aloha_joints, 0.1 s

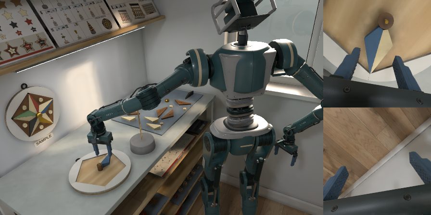R joints -44 38 -21 91 -163 37 -81, 39 -334 630, 0 2 -100, 95 33 1, 110. L joints 95 135 -118 74 93 -66 -81, -41 712 923, -1 1 -100, 35 94 0, 59. Torso joints 505. Base. Camera -1056 490 1700, 87 -8 -48, -13 -99 -8
[1.652, 2.351, -2.057, 1.289, 1.622, -1.143, -1.416, 0.54, -0.767, 0.665, -0.371, 1.589, -2.845, 0.638, -1.408, 1.00, 0.505, 0.000, 0.000, 0.000]

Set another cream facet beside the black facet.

[1.612, 2.334, -1.999, 1.337, 1.636, -1.182, -1.373, 0.54, -0.767, 0.664, -0.371, 1.591, -2.846, 0.640, -1.408, 1.00, 0.505, 0.000, 0.000, 0.000]
